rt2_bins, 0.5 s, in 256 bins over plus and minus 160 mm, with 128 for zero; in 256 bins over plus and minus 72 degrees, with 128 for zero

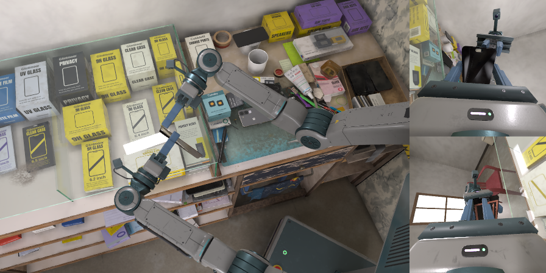R 729 -21 341, 12 94 -31, 31 -33 -89, 20. L 702 -2 300, -4 -100 8, -34 9 94, 70. Camera 412 313 1166, 22 -38 -90, -87 -49 -1

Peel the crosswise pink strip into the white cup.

0 127 134 126 128 128 128 208 128 128 128 128 128 128 116
